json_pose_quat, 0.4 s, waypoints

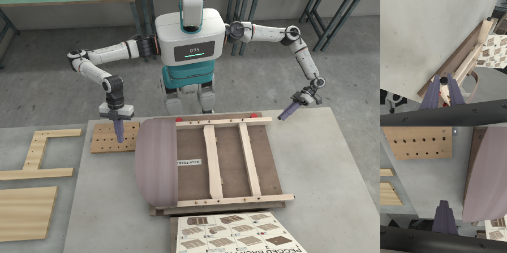R 493 -419 1055, 47 -17 -87, 34 94 0, 0. L 462 442 876, 38 -78 -49, 69 -12 72, 20. Base. Camera 952 -204 1911, -47 10 -88, 22 98 0
{"right": {"position": [0.493, -0.419, 1.055], "rotation": [0.255, 0.169, 0.951, -0.045], "gripper": 0.000}, "left": {"position": [0.462, 0.442, 0.876], "rotation": [0.501, 0.746, 0.437, -0.036], "gripper": 0.020}, "base": [0.000, 0.000, 0.000]}

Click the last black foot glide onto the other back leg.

{"left": {"position": [0.462, 0.446, 0.850], "rotation": [0.500, 0.744, 0.442, -0.038], "gripper": 0.000}}
